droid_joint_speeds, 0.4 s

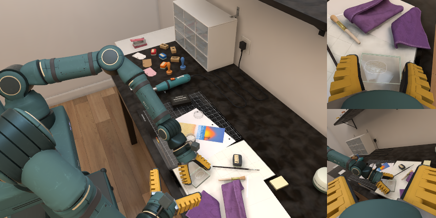R joints 59 27 -1 117 78 80 31, 435 -427 1015, 80 60 -7, 58 -79 -19, 87. L joints -10 87 28 76 120 -3 -10, 565 -295 793, 20 -73 -65, -96 -26 0, 68. Torso joints 104. Camera 296 -803 1631, 24 71 -66, 92 -39 -9

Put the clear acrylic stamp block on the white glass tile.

[0.00, 0.00, 0.00, 0.00, 0.00, 0.00, 0.00, 0.00, 0.02, 0.06, 0.01, -0.04, -0.03, 0.00, -0.02, 0.01, 0.000]
